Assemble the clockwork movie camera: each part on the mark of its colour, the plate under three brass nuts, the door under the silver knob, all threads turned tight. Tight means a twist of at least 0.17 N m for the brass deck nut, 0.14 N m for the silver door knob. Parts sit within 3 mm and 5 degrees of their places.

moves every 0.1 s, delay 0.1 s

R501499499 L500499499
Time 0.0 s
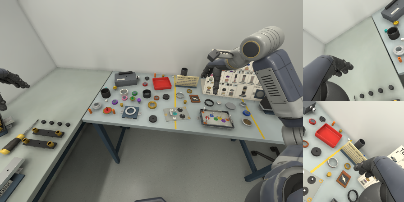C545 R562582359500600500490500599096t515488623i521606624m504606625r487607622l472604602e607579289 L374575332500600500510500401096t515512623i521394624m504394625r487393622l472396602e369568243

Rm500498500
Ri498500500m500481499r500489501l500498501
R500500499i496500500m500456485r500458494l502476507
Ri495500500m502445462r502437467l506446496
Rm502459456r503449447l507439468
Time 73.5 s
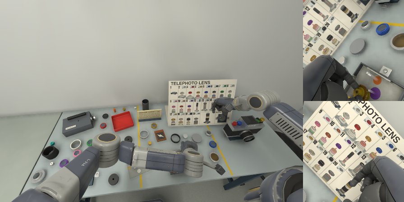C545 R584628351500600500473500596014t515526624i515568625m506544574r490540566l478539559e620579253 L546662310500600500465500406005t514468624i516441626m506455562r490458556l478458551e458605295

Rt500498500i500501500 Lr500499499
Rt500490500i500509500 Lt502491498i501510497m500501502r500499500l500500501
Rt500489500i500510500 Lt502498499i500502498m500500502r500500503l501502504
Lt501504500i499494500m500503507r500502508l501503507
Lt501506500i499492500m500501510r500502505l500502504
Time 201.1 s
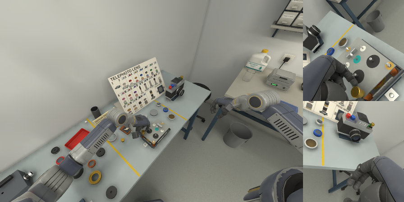C545 R584627352500600500473500596021t514529624i523564625m507565625r490540566l479539560e619583254 L486657344500600500418500442013t515473625i516434626m507456571r490459565l478460557e415620272

Lt500489498i501511498
Lt498490498i501510498
hold
L499500499t497491498i503509498
Lt496490498i504509497
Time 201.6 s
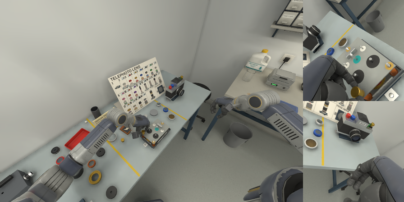C545 R584627352500600500473500596021t514529624i523564625m507565625r490540566l479539560e619584254 L486657344500600500418500442008t515470625i515439626m507456571r490459565l478460557e415620272

Lt496489498i505510497
Lt495488498i504510497
Lt496487498i503510497
Lt497487498i502511497
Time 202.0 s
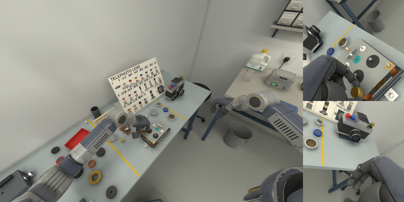C545 R584627352500600500473500596021t514529624i523564625m507565625r490540566l479539560e619584254 L486657344500600500419500442006t510469625i522441625m507456571r490459565l478460557e415621272

Lt499487498
Lt496497499i503502500
Lt495499499i505499500
Lt495501500i504498500
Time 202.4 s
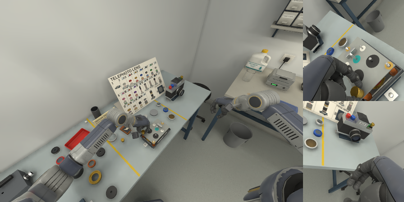C545 R584627352500600500473500596021t514529624i523564625m507565625r490540566l479539560e619584254 L486657344500600500419500442002t503466625i527443625m507456571r490459565l478460557e415621272

Lt500503500i501495500
Lt507507500i494493500
Lt514507500i488493500
Lt514506500i487495500
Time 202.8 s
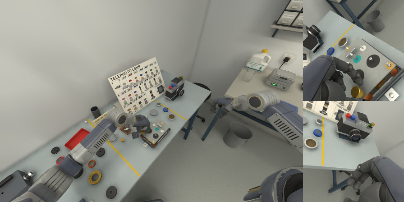C545 R584627352500600500473500596021t514529624i523564625m507565625r490540566l479539560e619583254 L486657344500600500419500442007t503469625i528439625m507456571r490459565l478460557e415620272

Lt509500500i491500500
Lt504494499i497506499
Lt501489498i501511498
Lt499490498i502511498
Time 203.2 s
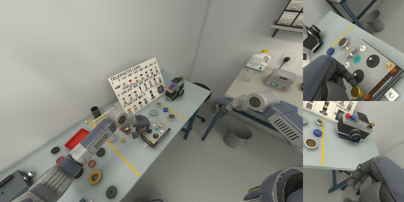C545 R584627352500600500473500596021t514529624i523564625m507565625r490540566l479539560e619583254 L486657344500600500418500442010t516471625i515437625m507456571r490459565l478460557e415620272

Lt498491498
Lt497491498i502509498
Lt497490498i503509497
Lt496489498i504510497
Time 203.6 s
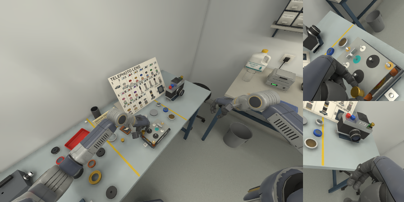C545 R584627352500600500473500596021t514529624i523564625m507565625r490540566l479539560e619584254 L486657344500600500418500442008t514470625i517439626m507456571r490459565l478460557e415621272

Lt495489498i504510497
Lt496488498i504510498
Lt497487498i503511497
Lt498487498
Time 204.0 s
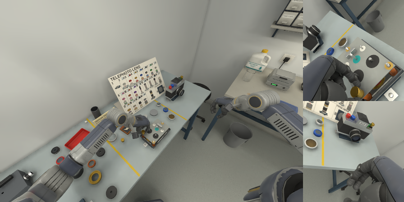C545 R584627352500600500473500596021t514529624i523564625m507565625r490540566l479539560e619584254 L486657344500600500419500442005t509469625i523441626m507456571r490459565l478460557e415621272

Lt495495500i503502500
Lt495498499i504500500
Lt495500499i505498500
Lt498502499i502496500
